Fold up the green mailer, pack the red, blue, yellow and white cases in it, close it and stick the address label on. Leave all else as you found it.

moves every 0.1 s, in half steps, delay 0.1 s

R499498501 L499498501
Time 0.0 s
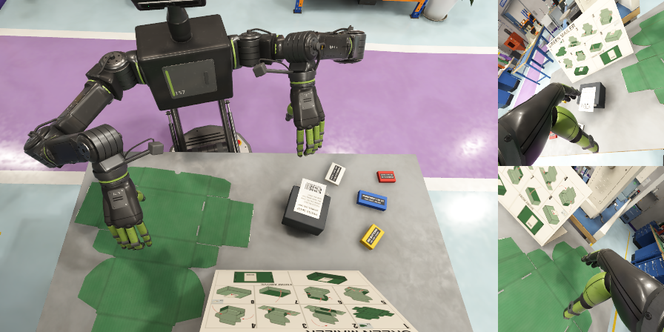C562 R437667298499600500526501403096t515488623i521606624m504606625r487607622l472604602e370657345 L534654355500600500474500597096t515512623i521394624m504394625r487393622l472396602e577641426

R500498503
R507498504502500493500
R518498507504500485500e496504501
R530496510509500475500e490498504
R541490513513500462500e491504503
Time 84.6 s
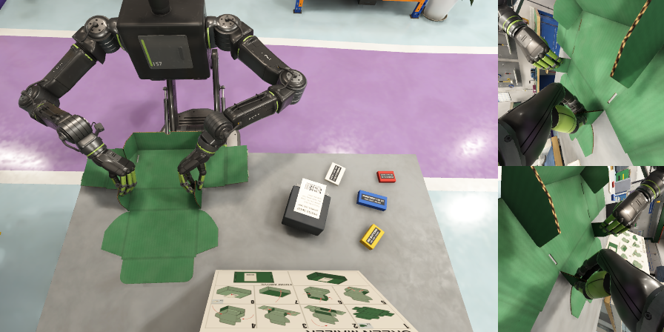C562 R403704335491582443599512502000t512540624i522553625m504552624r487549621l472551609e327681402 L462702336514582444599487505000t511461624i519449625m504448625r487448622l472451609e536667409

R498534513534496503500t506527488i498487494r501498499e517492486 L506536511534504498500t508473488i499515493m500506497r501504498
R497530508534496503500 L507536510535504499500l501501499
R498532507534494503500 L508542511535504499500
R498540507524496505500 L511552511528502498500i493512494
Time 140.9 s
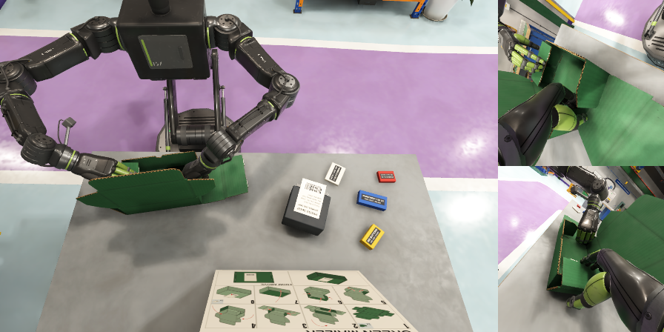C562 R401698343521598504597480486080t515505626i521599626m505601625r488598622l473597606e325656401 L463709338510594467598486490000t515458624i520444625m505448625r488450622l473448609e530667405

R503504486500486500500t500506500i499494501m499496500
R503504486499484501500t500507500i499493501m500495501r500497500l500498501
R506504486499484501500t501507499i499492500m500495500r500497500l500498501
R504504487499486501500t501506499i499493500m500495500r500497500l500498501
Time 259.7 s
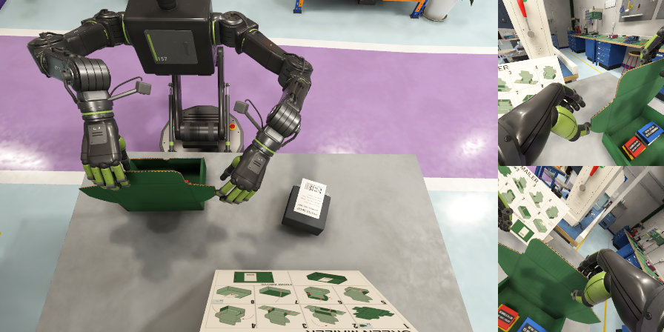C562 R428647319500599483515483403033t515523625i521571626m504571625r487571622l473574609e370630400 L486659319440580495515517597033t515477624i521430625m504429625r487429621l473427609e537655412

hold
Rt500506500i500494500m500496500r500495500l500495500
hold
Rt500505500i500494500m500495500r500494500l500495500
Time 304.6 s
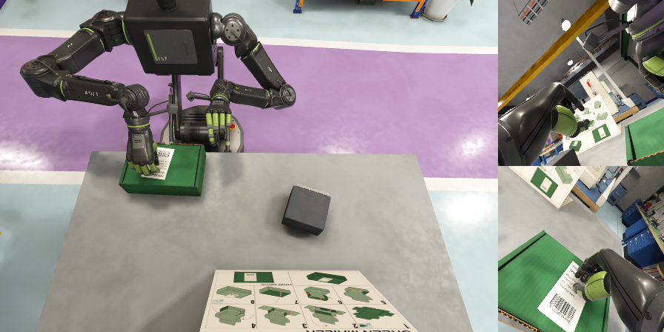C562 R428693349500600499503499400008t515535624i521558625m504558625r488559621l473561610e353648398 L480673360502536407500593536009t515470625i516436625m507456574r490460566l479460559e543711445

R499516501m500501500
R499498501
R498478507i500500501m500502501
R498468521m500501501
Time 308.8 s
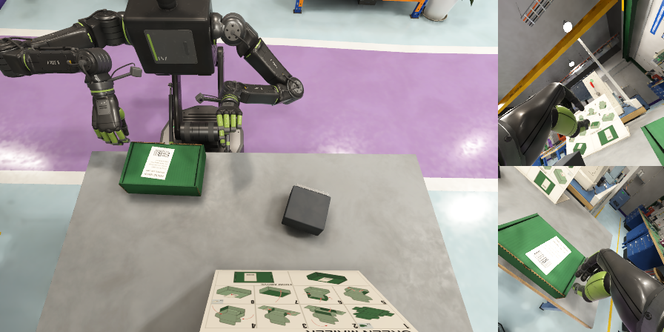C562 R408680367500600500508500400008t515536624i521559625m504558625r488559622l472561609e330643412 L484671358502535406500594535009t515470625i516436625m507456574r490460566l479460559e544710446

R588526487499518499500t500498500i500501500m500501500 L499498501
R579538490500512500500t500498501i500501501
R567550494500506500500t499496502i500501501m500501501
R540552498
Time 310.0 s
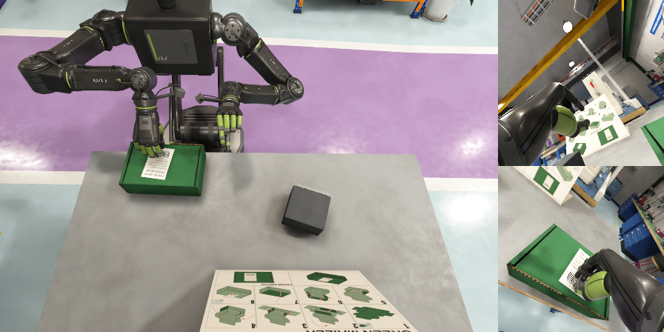C562 R430690363500600500496500400008t515535624i521558625m504559625r488559622l472561609e355645398 L484672358502535406500594535009t515470625i516436625m507456574r490460566l479460559e544710446

hold
hold
hold
R466476514500494500500t500494500i500506500m500506500r500506500l500506500 Lt500506499i499494500
R435456527500488500500t500482500i500518500m500518500r500516500l500513500 Lt500518499i499482500
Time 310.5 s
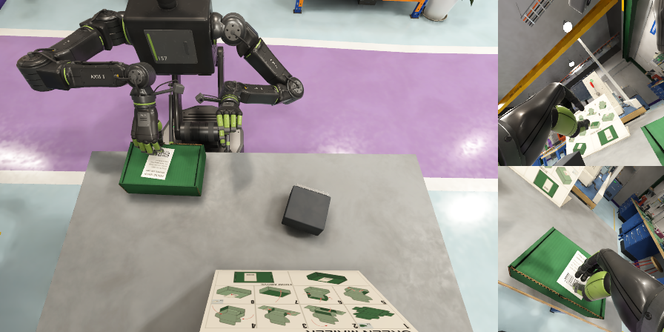C562 R430687364500600500497500400009t515535624i521559625m504559625r488559622l472561609e352642400 L484672358502535406500594535010t515471625i516436625m507456574r490460566l479460559e544710446

R420454533499486499500t500472500i500527500m500523500r500529500l498525500 Lt500528500i499471500
R419462531500488500500t500465500i500534500m500534500r500529501l499531496e417492547 Lt500534499i500466499
R416470529500488500500t500470499i500530499m500528501r500530500l500525494e420498553 Lt501525498i501476498
R416476529500488500500t500481498m500521500r500519499l502513495e421506557 Lt500514498
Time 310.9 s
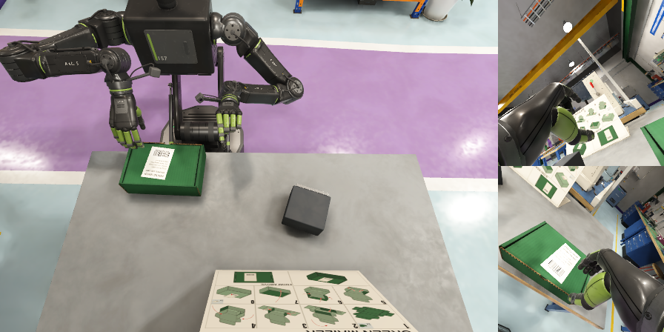C562 R415679370500600500506500400065t515507625i521588626m504585626r488587623l471588609e338641407 L484671358502535406500594535053t515499625i514405626m507456574r490460566l479460559e544710446

R415478530500490500500m500509499r500511499l501508496
R412480530501490501500 Lt500501500
R412480530500490503500i500501500
R415482530499490501500
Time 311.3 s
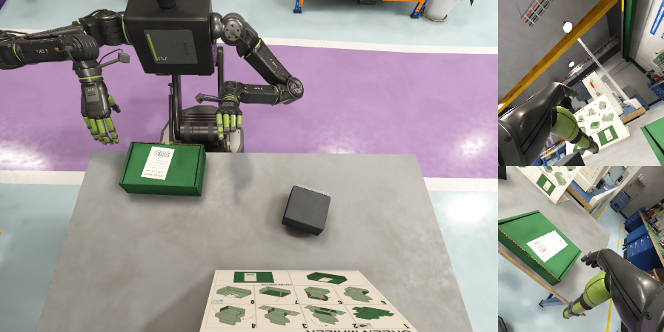C562 R394674377500600500515500401096t515488623i521605624m504606625r488607622l472603603e316645425 L484671358502535406500594535072t515513623i515394624m507456574r490460566l479460559e544710446

R415482530500490500500
R420482527501492501500
R452488516501494501500
R486494505
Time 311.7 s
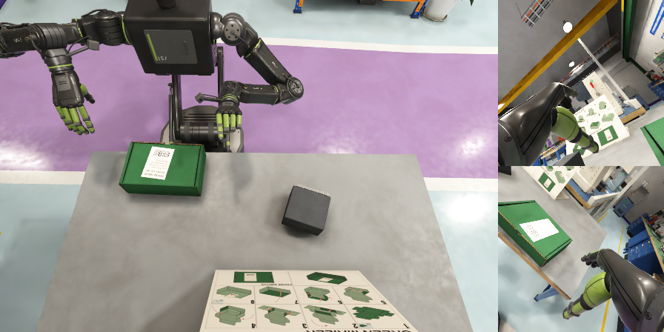C562 R378671382500600500521500402096t515488623i521606624m504606625r488607622l472604603e307649437 L484671358502535406500594535072t515512623i515394624m507456574r490460566l479460559e544710446

hold
hold
hold
hold
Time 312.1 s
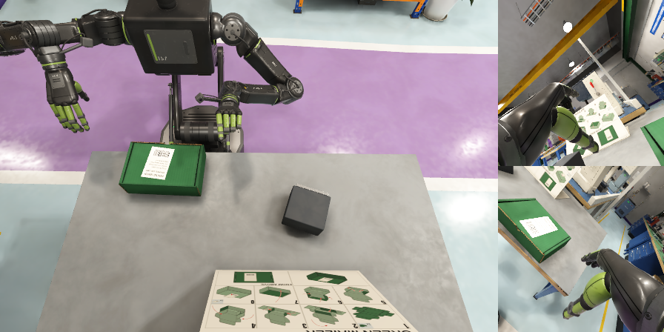C562 R376670383500600500523500403096t515488623i521606624m504606625r488607622l472604603e306650439 L484671358502535406500594535072t515512623i515394624m507456574r490460566l479460559e544710446

hold
hold
hold
hold
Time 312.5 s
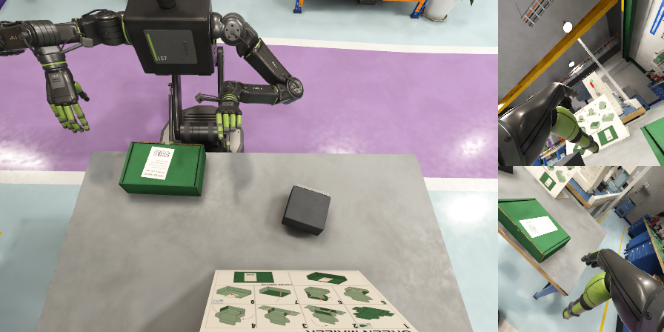C562 R376670383500600500523500403096t515488623i521606624m504606625r488607622l472604603e307650439 L484671358502535406500594535072t515512623i515394624m507456574r490460566l479460559e544710446

hold
hold
hold
hold
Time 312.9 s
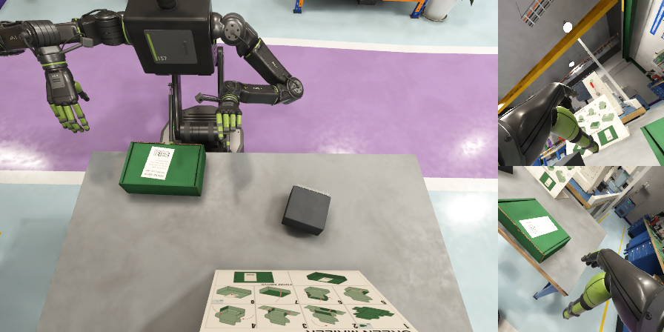C562 R376670383500600500523500403096t515488623i521606624m504606625r488607622l472604603e307650439 L484671358502535406500594535072t515512623i515394624m507456574r490460566l479460559e544710446

done
